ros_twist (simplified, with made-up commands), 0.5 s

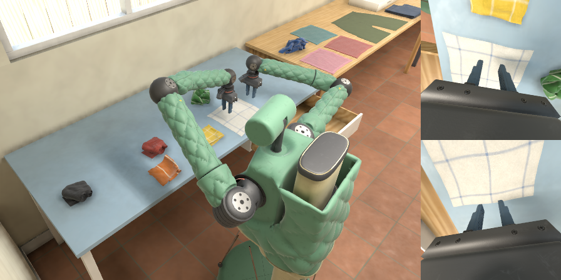R 534 -576 899, 0 1 -100, 100 -3 0, 32. L 555 -369 899, -1 0 -100, 99 -14 -1, 35. Base. Camera -353 895 2031, 48 -58 -66, -78 -63 -1

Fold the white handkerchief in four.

right_twist: {linear: {x: 0.002, y: 0.000, z: -0.002}, angular: {x: -0.02, y: 0.01, z: -0.07}}
right_gripper: {position: 0.032}
left_twist: {linear: {x: -0.007, y: -0.006, z: -0.002}, angular: {x: 0.00, y: -0.01, z: 0.07}}
left_gripper: {position: 0.035}
cmd_vel: {linear: {x: 0.000, y: 0.000}, angular: {z: 0.000}}
